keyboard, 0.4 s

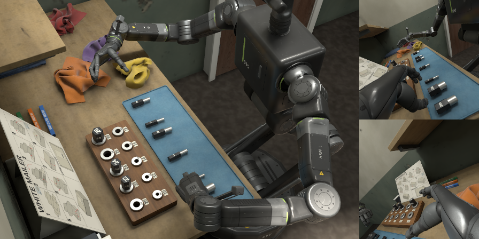R -217 1080 1139, 42 23 -88, -88 -14 -45, 96, tips 15 -12 123, 21 106 124, 4 106 125, -13 107 122, -28 104 102. L 89 1122 670, 13 94 32, 48 23 -85, 50, tips 15 -14 124, 24 -79 125, 6 -79 126, -10 -40 66, -22 -39 60. Base. Camera 1227, 2 76 65, 100 -3 0

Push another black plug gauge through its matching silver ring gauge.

L> d41 f31 s13 i7 e1 l9
